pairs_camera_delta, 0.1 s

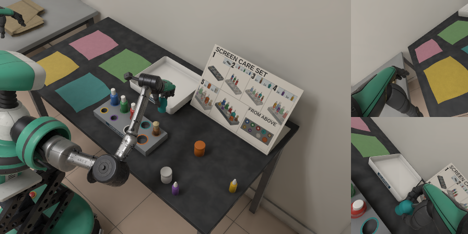R -58 -67 1365, 1 67 74, 42 -67 61, 31, tips 15 23 124, 23 69 125, 6 69 124, -10 43 56, -22 42 51. L -768 -412 1569, -1 66 75, -56 62 -55, 96, tips 15 12 123, 21 -106 124, 4 -106 125, -13 -107 122, -28 -104 102. Base. Camera 1124, 1 -66 -75

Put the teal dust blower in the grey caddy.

R: position x=-35 y=+5 z=-4 rotation rx=+0.3 ry=-1.8 rz=-1.5 grip=-14 thumb thumb_x=+1 thumb_y=+13 thumb_z=-2 index index_x=-1 index_y=-6 index_z=-1 middle middle_x=+0 middle_y=-7 middle_z=-2 ring ring_x=+0 ring_y=+0 ring_z=-1 little little_x=+1 little_y=-1 little_z=+1 | L: position x=+0 y=+0 z=+0 | base forward=+0 left=+0 turn_left=+0.0
